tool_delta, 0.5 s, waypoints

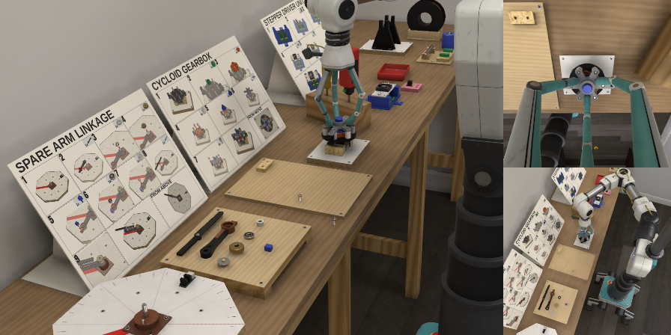R 179 680 1616, 0 100 0, 84 0 54, 39, tips 0 -26 199, 22 14 199, -23 13 199. Camera 770, -3 44 90, 100 6 0

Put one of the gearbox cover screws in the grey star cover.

R500501488500500500501t500499500i499500500m501500501
